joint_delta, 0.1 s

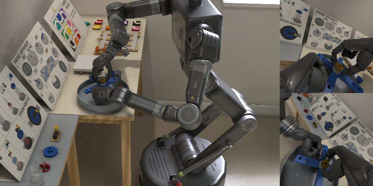R joints 81 16 -87 106 44 -83 75, 455 52 110, -1 -1 -100, 96 27 -1, 30, tips 14 25 124, 24 70 125, 6 69 125, -10 41 56, -22 41 51. L joints 27 44 -38 104 85 -36 31, 466 85 74, -15 -85 -50, -99 17 0, 0, tips 21 -44 80, 17 -46 124, 6 -44 74, -10 -41 66, -22 -39 60. Torso joints 282. Base. Camera 571 1677 1162, -15 -81 -57, -98 18 0

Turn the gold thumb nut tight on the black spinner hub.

R514569498485630708169502t500498500i500501500m500500500r500499504l501499503 L501498498501498499502500t500499500i499497501m500500500r500501500l500500500 B500500500
